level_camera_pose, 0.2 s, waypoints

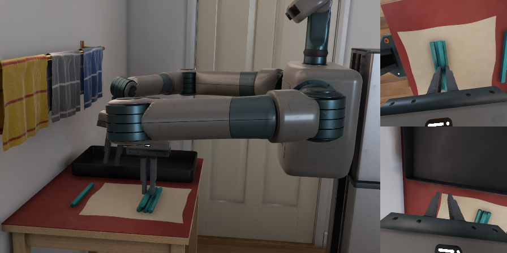R -257 462 1409, -17 98 2, 98 17 -10, 27. L -113 502 1251, 0 100 0, -99 0 11, 13. Base. Camera 539, 1 23 97, 100 -3 0
R436615602483598502598517490027 L472625563500600500401500511013 B500500500

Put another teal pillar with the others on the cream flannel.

L472626563500600500401500511009
